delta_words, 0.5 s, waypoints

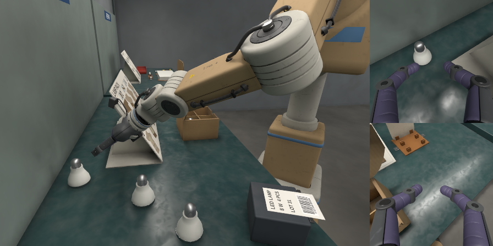R 109 246 1076, -65 64 40, 52 0 85, 30, tips 0 -24 146, 0 23 147. L -223 298 523, -72 65 26, 34 1 94, 39, tips 0 28 146, 0 -28 146. Base. Camera 422, 1 39 92, 100 -2 0

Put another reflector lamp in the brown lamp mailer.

R right 0 close 1i500500500 L left 41 down 1 near 22 tipnear 2 ccw 3 tipright 7 open 1i500499500 B500500500
